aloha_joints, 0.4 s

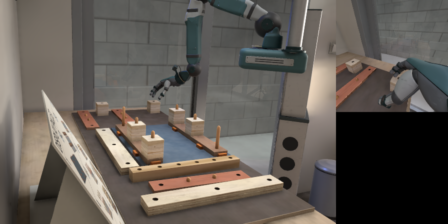R joints 0 61 124 -56 55, 565 39 115, 41 49 -77, 76 -65 0, 69, tips 15 4 124, 24 89 125, 6 89 125. Torso joints 805. Base. Camera -51 1488 414, 34 -91 -24, -93 -36 5
[-0.006, 1.060, 2.156, -0.986, 0.953, 0.72, 0.015, 0.004, 0.124, 0.024, 0.089, 0.125, 0.006, 0.089, 0.125, 0.805, 0.000, 0.000, 0.000]

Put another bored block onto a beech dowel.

[0.087, 1.111, 2.037, -0.917, 0.945, 0.72, 0.015, 0.004, 0.124, 0.024, 0.090, 0.125, 0.006, 0.090, 0.125, 0.805, 0.000, 0.000, 0.000]
